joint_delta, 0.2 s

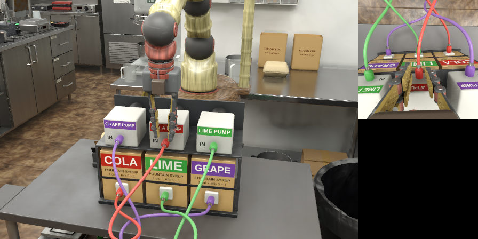R joints -6 32 17 65 0 72 -1, 716 70 273, -10 -1 -100, 11 -99 0, 28. Torso joints 293. Base. Camera 1619 381 697, -89 -26 -38, -29 96 0

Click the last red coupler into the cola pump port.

R499522470455499553501540 B500500500
